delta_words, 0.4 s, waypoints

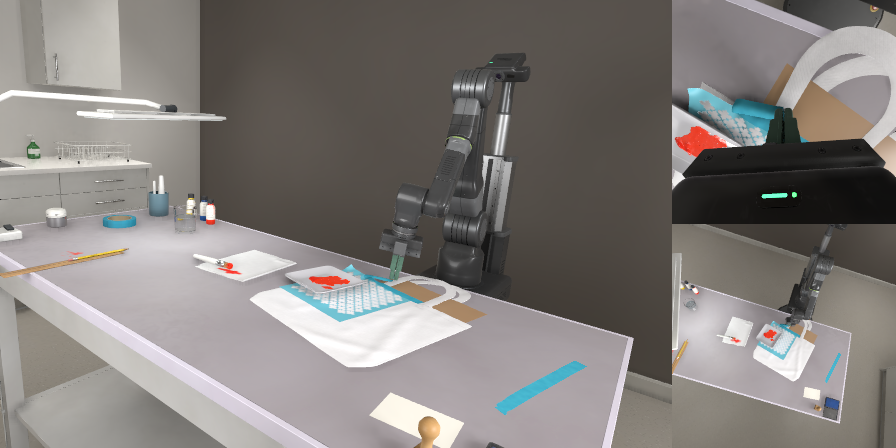R 193 420 1200, -9 99 10, 97 11 -21, 2. Camera 450, 2 23 97, 100 -7 0

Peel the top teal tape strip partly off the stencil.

R near 3 tipnear 1 cw 4 tipright 2 close 1
